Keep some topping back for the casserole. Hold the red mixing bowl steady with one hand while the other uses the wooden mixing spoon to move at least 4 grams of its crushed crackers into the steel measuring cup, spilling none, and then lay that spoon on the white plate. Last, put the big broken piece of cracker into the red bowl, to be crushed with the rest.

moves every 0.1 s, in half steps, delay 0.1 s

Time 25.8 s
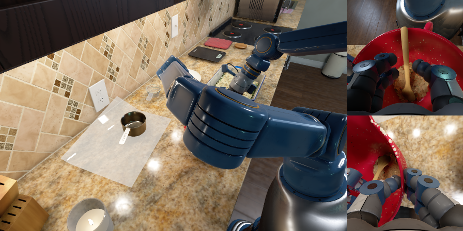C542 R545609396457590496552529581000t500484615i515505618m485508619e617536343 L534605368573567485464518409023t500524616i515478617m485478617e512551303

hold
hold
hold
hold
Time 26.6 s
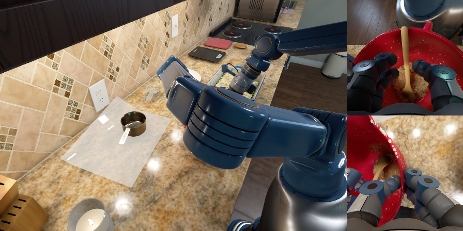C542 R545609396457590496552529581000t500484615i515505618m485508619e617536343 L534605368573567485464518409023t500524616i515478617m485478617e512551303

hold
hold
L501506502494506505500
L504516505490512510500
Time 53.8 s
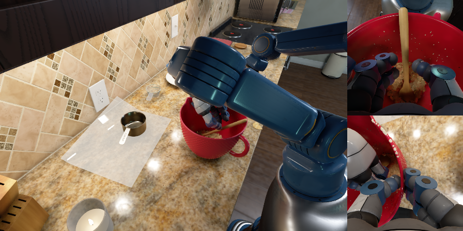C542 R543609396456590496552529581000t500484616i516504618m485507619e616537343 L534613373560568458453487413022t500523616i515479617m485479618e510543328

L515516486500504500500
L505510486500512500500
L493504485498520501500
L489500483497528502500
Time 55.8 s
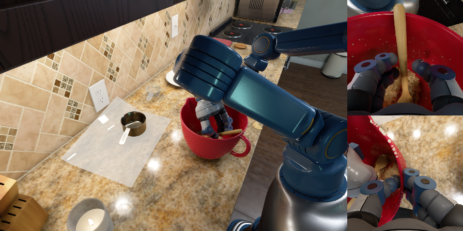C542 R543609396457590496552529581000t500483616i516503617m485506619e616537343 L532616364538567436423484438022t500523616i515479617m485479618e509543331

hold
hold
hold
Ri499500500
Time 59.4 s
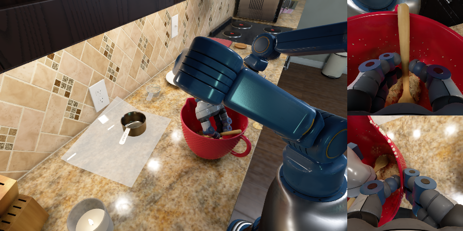C542 R543609396457590496552529581000t500483615i515504618m485507619e616537343 L532616364540567437424486437010t500517615i515485617m485485618e509543330

hold
Ri499502501 Li500504498
hold
hold
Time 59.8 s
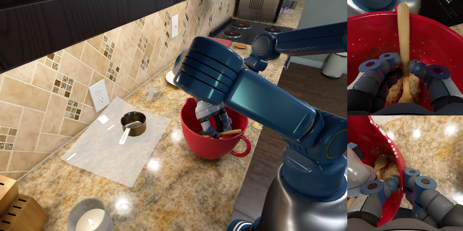C542 R543609396457590496552529581000t500484615i515504618m485507619e616537343 L532616364540567437424486437009t500516615i515485617m485485617e509543330

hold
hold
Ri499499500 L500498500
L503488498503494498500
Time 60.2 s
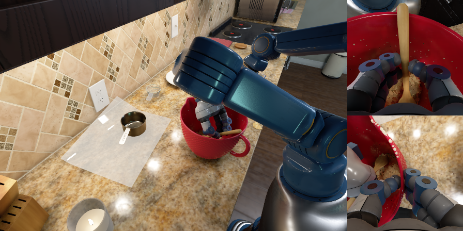C542 R543609396457590496552529581000t500484615i515505618m485507619e616537343 L532616364540567437424486437009t500516615i515485617m485485617e509543330

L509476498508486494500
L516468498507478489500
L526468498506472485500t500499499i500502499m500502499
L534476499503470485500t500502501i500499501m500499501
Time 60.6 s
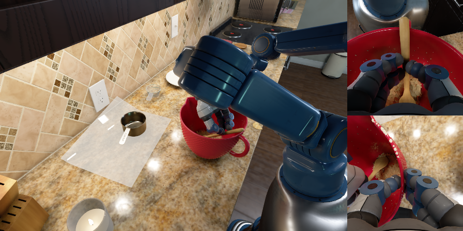C542 R543609396457590496552529581000t500484615i515506619m485507619e616537343 L535611364551567446432493427000t500512613i515488615m485490615e511541324

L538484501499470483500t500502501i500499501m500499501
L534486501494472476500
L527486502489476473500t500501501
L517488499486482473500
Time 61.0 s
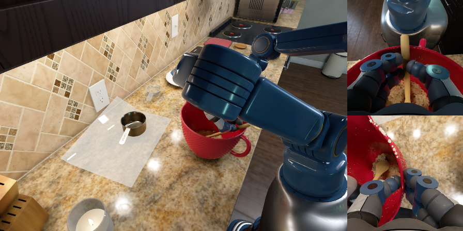C542 R543609396457590496552529581000t500484615i515506619m485507619e616537343 L542607364571557458449500414003t500513613i515488616m485489616e512542318

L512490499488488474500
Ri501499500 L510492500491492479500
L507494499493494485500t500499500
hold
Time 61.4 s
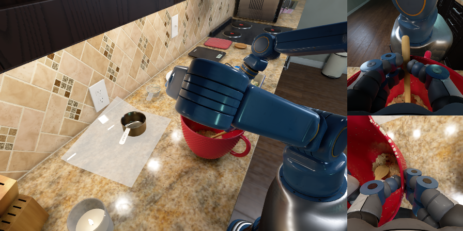C542 R543609396457590496552529581000t500484615i515506619m485507619e616537343 L545605364583540461457501410004t500514614i515488616m485489616e509547317

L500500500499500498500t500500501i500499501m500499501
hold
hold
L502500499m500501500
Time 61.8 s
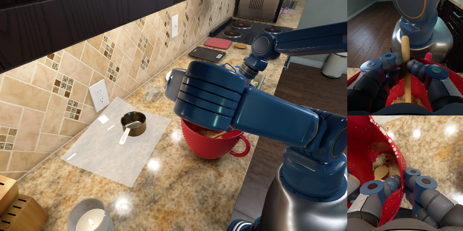C542 R543609396457590496552529581000t500484615i515505618m485507619e616537343 L545605364584538461457501410004t500514615i515487617m485488616e509548317

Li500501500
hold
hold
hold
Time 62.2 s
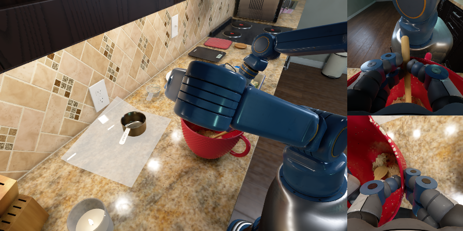C542 R543609396457590496552529581000t500484615i515505618m485507619e616537343 L545605364584538461457501410004t500514615i515487617m485488617e509548317

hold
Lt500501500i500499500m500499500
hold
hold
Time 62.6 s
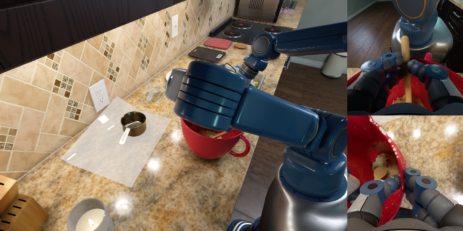C542 R543609396457590496552529581000t500484615i515505618m485507619e616537343 L545605364584538461457501410004t500514615i515487617m485488617e509548317

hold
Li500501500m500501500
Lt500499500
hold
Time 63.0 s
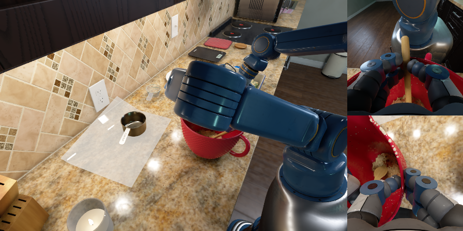C542 R543609396457590496552529581000t500484615i515505618m485507619e616537343 L545605364584538461457501410005t500515615i515487617m485488617e509548317

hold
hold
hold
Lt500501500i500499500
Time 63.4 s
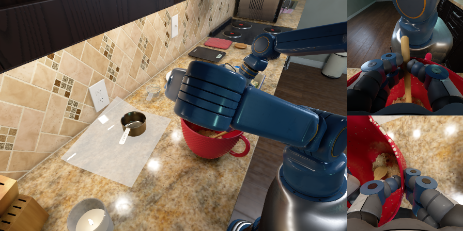C542 R543609396457590496552529581000t500484615i515505618m485507619e616537343 L545605364584538461457501410004t500514615i515488617m485488617e509548317

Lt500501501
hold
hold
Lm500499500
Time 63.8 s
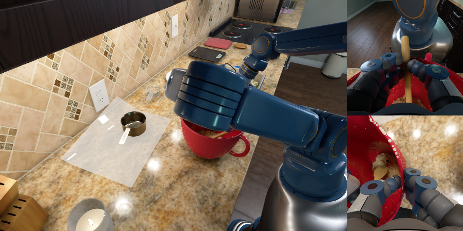C542 R543609396457590496552529581000t500484615i515505618m485507619e616537343 L545605364584538461457501410005t500515616i515487617m485488617e509548317

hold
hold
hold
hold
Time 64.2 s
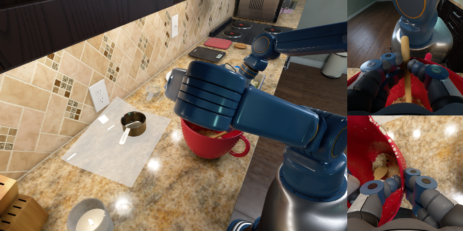C542 R543609396457590496552529581000t500484615i515505618m485507619e616537343 L545605364584538461457501410006t500515616i515487617m485487617e509548317

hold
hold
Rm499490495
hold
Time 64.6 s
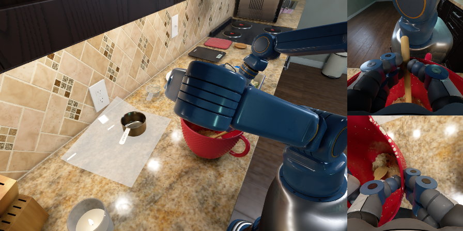C542 R543609396457590496552529581000t500484615i515505618m485507619e616537343 L545605364584538461457501410006t500515616i515487617m485487617e509548317

hold
hold
L491492505t500501500i500499500
L482488509501502504500t500504500i500496501m500496501
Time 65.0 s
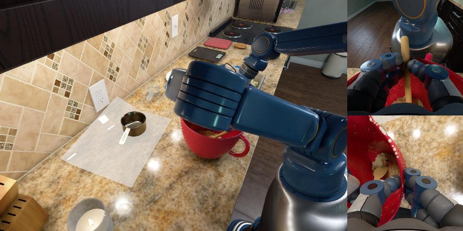C542 R543609396457590496552529581000t500484615i515505618m485506619e616537343 L544605364584538461457501410006t500515616i515487617m485487617e509548317

L480498510501504514500t500507500i500493501m500493501
Ri500498499m499493496 L483512511503508523500t500507500i500492500m500492500
L483520511505510529500i500494500m500494500
L483524511505512529500
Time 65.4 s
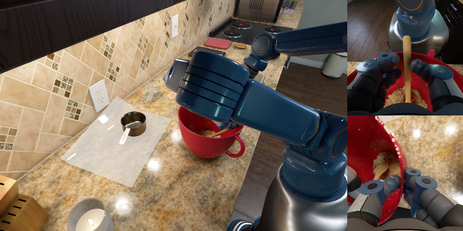C542 R543609396457590496552529581000t500484615i515506619m484505618e616537343 L540605366577549458454497411017t500521616i515481617m485481617e510545320

L488520507504510525500
L491512505504506518500
L495506504502502509500
hold
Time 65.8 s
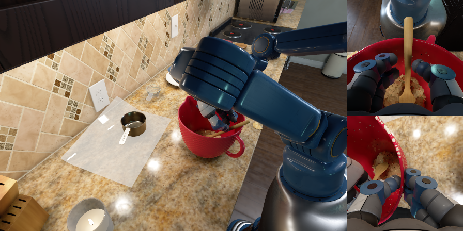C542 R543609396457590496552529581000t500484615i515506619m484505618e616537343 L538609368565562455449491414022t500523616i515479617m485479617e511541323

L500500500
Rm500494497
hold
hold
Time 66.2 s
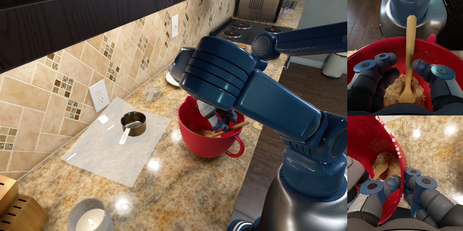C542 R543609396457590496552529581000t500484615i515506619m484505618e616537343 L537609368565562455449491414022t500523616i515478617m485479617e511541323

hold
hold
hold
hold
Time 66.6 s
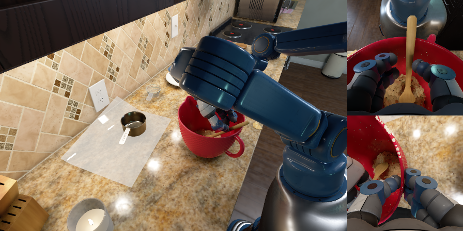C542 R543609396457590496552529581000t500484615i515506619m484505618e616537343 L537609368565562455449491414022t500523616i515478617m485479617e511541323

hold
hold
hold
hold
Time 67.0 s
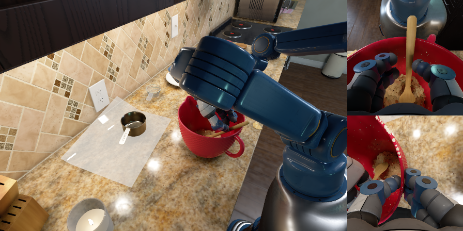C542 R543609396457590496552529581000t500484615i515506619m484505618e616537343 L537609368565562455449491414022t500523616i515478617m485479617e511541323

hold
hold
hold
hold
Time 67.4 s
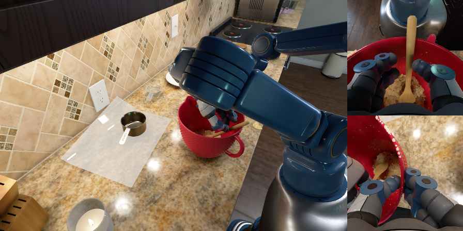C542 R543609396457590496552529581000t500484615i515506619m484505618e616537343 L537609368565562455449491414022t500523616i515478617m485479617e511541323

hold
hold
Ri500497498m500494497
hold
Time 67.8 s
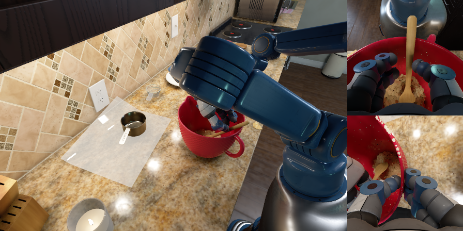C542 R543609396457590496552529581000t500484615i515506619m484505618e616537343 L537609368565562455449491414022t500523616i515478617m485479617e511541323

hold
hold
hold
hold
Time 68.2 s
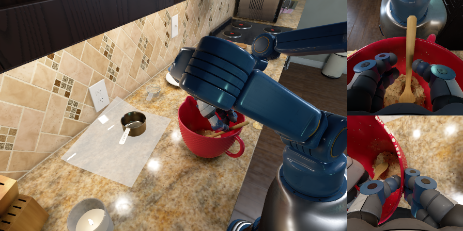C542 R543609396457590496552529580000t500484615i515505618m484505618e616537343 L537609368565562455449491414022t500523616i515478617m485479617e511541323

hold
hold
hold
hold
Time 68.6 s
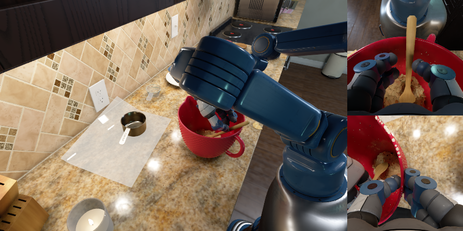C542 R543609396457590496552529580000t500484615i515505618m484505618e616537343 L537609368565562455449491414022t500523616i515478617m485479617e511541323

hold
hold
hold
hold
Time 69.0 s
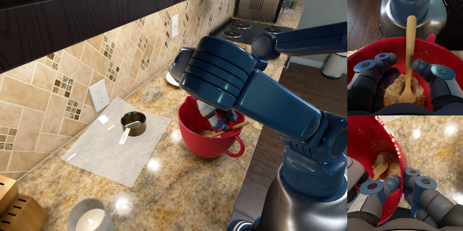C542 R543609396457590496552529580000t500484615i515505618m484505618e616537343 L537609368565562455449491414022t500523616i515478617m485479617e511541323

hold
L493502498507502499500
Ri501498499m500495497 L486504495512502499500
L491510492510502497500
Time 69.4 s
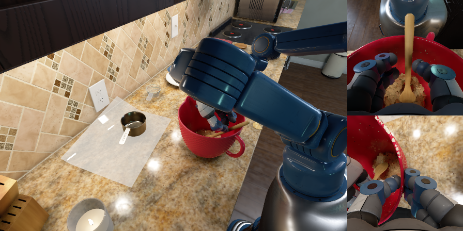C542 R543609396457590496552529580000t500484615i515505618m484505618e616537343 L537610367565563457449494414022t500523616i515478617m485479617e511541322

L503516490509502498500
L510516490
L511512491e496510488
L509508495e497508492
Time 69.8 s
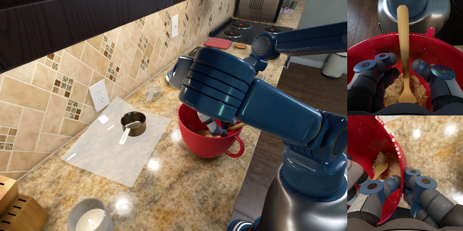C542 R543609396457590496552529581000t500484615i515505618m484505618e616537343 L537613365565564460448499415022t500523616i515478617m485479617e511543319

Ri500497498m501496498
hold
hold
hold
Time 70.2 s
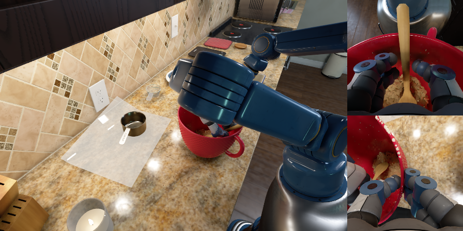C542 R543609396457590496552529581000t500484615i515505618m485505618e616537343 L538613365565564460448499415022t500523616i515478617m485479617e510544318

hold
hold
hold
hold
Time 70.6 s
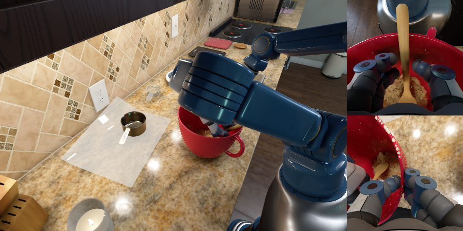C542 R543609396457590496552529580000t500484615i515505618m485505618e616537343 L538613365565564460448499415022t500523616i515478617m485479617e510544318

hold
hold
hold
hold
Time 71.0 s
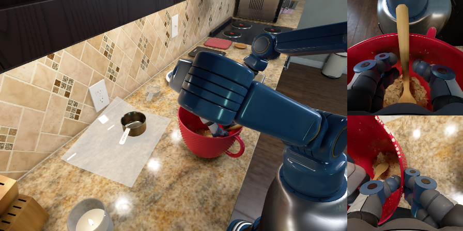C542 R543609396457590496552529580000t500484615i515505618m485505618e616537343 L538613365565564460448499415022t500523616i515478617m485479617e510544318

hold
hold
L498498501t500498500i500502500m500502500
L496496501t500495500i500505500m500505500
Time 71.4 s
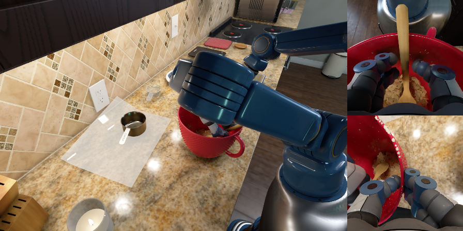C542 R543609396457590496552529580000t500484615i515505618m485505618e616537343 L538613365565564460448499415022t500523616i515478617m485479617e510544318

Lm500505500
Lt500495500i500505500m500505500
Lt500495500i500505500m500506500
Lt500495500i500506501m500506501
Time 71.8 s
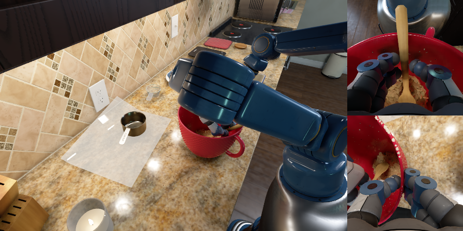C542 R543609396457590496552529580000t500484615i515505618m485505618e616537343 L537613365565564460448499415013t500518616i515483618m485483618e510544318

Lt500497498i500503498m500504498
Lt500493495i500507495m500507495
Lt500491494i500508494m500508494
Rt500511493m500496498 Lt500493495i500505496m500506495
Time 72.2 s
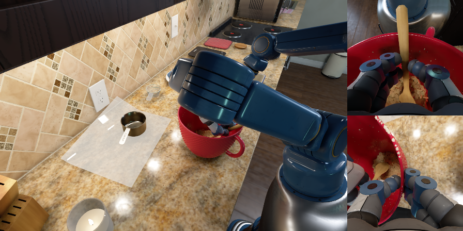C542 R543609396457590496552529580000t500484615i515505618m485505618e616537343 L537613365565564460448499415007t500516615i515486617m485486618e510544318

Lt500491496i500507497m500508496
Lt500491495i500508496m500509495
Lt500490495m500510495
Li500509495
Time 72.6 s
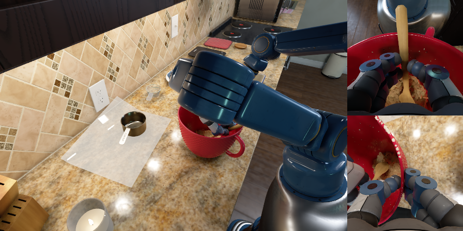C542 R543609396457590496552529580000t500484615i515505618m485506619e616537343 L537613365565564460448499415007t500515615i515486617m485486617e510544318

Lt500491495
Lm500509495
Lt500492495i500508496
hold
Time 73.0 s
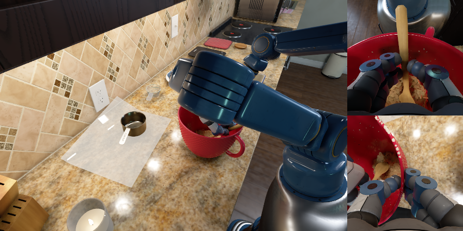C542 R543609396457590496552529580000t500484615i515506618m485506619e616537343 L537613365565564460448499415006t500515615i515486617m485486617e510544318

hold
Lt500493496i500507496m500508495
hold
hold
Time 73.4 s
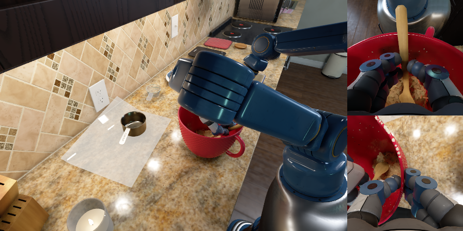C542 R543609396457590496552529580000t500484615i515506618m485506619e616537343 L537613365565564460448499415007t500515615i515486617m485486617e510544318

Lm500508496
hold
hold
hold
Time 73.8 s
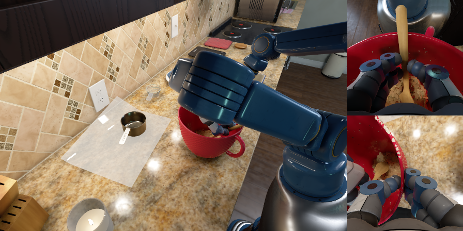C542 R543609396457590496552529580000t500484615i515506618m485506619e616537343 L537613365565564460448499415006t500515615i515486617m485486617e510544318

hold
hold
hold
hold
